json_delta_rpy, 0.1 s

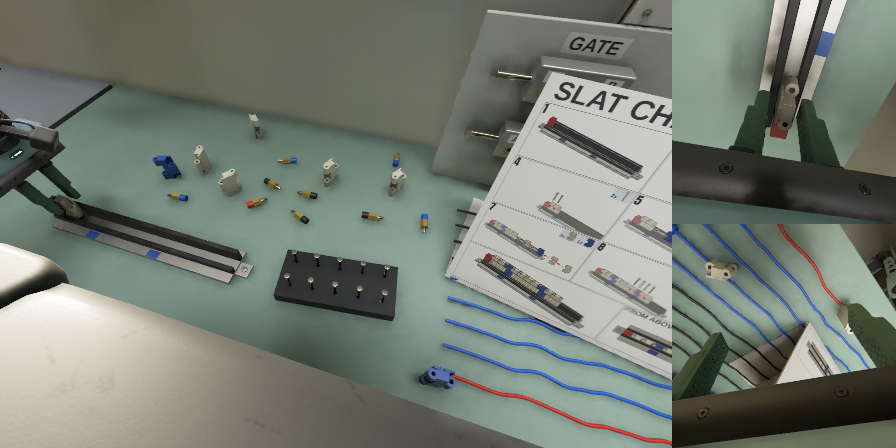R 337 -574 156, 1 1 -100, -86 51 0, 110. L 359 566 54, 0 -1 -100, -100 1 0, 26. Base. Head 17 54. Camera 189 22 436, 56 17 -81, 30 -95 0

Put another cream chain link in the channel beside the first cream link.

{"left": {"position": {"x": 4.3, "y": -7.5, "z": 11.8}, "rotation": {"roll": 0.0, "pitch": 0.0, "yaw": -4.2}}}
